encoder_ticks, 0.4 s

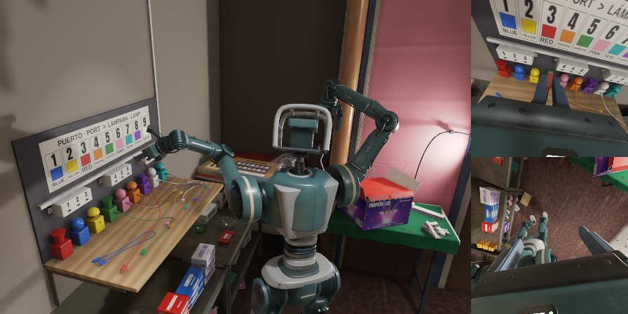R joints 2 143 34 90 -31 111 -152, 303 -286 415, 0 0 -100, 0 -100 0, 110. L joints 102 -5 51 121 -65 -89 -60, 309 588 362, 52 72 -46, 81 -58 0, 12. Torso joints 497. Base. Camera -984 572 827, 89 -28 -35, -30 -96 0
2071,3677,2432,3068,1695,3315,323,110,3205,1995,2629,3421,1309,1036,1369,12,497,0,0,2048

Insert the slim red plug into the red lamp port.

2070,3676,2432,3068,1695,3316,323,110,3175,2091,2740,3403,1343,1016,1304,0,497,0,0,2048
